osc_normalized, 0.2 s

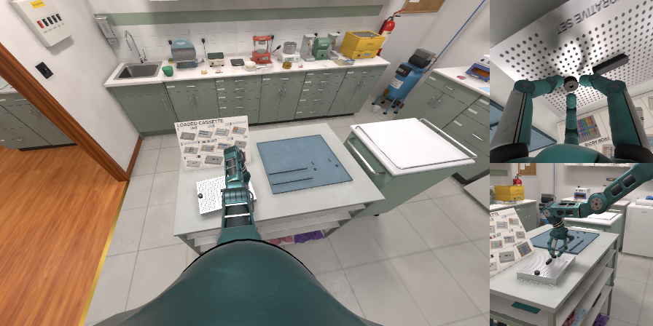R 576 55 62, 12 16 -98, 59 78 20, 30, tips 0 -23 152, 20 12 152, -21 12 152. Base. Camera 106 2 840, 63 2 -78, 3 -100 0

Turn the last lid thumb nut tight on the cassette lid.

[0.003, 0.001, -0.005, 0.007, 0.003, 0.650, 0.58, 0.000, 0.000, 0.000, 0.000, 0.000, 0.000, 0.000, 0.000, 0.000, 0.000, 0.000, 0.000]
